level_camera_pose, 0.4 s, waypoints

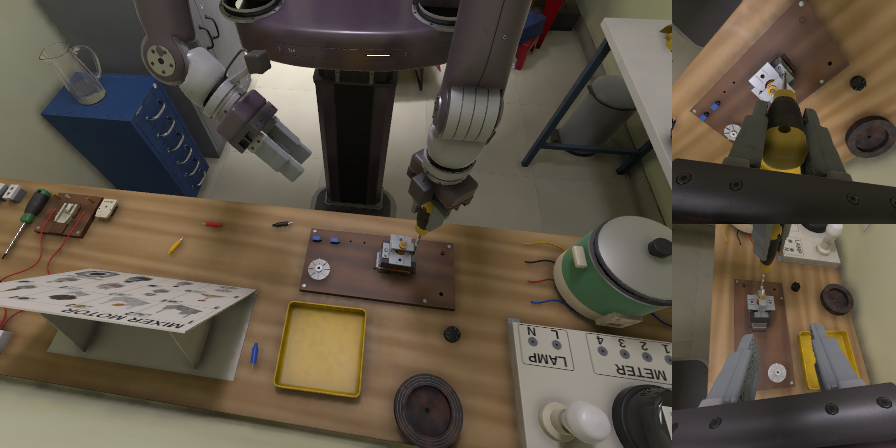R -78 414 355, 70 62 -35, -12 -38 -92, 50. L 140 499 304, -1 100 -1, 50 -1 -87, 33. Base. Camera 738, -3 87 50, 100 4 0
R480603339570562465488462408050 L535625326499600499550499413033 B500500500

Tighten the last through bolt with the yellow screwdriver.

R480604339 L535626327500600499463499407000
